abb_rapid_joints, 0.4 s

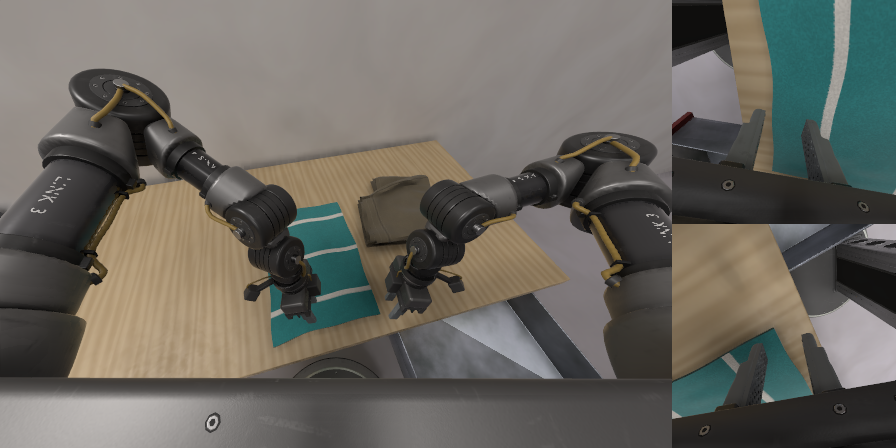R joints 86 28 -102 139 -69 -7 106, 302 -134 877, -18 20 -96, -98 -4 17, 36. L joints 98 10 -118 135 -49 -10 120, 294 59 877, -16 -22 -96, 98 5 -17, 38. Torso joints 729. Base. Head 0 52. Camera 126 1 1418, 62 0 -79, 0 -100 0
T_ROB_R: MoveAbsJ [86.3,28.2,-102.3,138.5,-68.8,-6.6,106.2], vmax, fine, tool0;
T_ROB_R: g_MoveTo 35.8;
T_ROB_L: MoveAbsJ [98.1,10.4,-118.1,134.6,-49.3,-10.0,120.1], vmax, fine, tool0;
T_ROB_L: g_MoveTo 37.6;
Set_torso [728.9];
Set_base [0.0,0.0,0.0];
Set_head [0.1,52.0];

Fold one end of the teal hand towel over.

T_ROB_R: MoveAbsJ [86.3,28.3,-102.3,138.7,-68.8,-6.7,106.2], vmax, fine, tool0;
T_ROB_L: MoveAbsJ [98.2,10.3,-118.1,134.6,-49.3,-10.0,120.3], vmax, fine, tool0;
Set_base [-0.1,0.0,9.7];
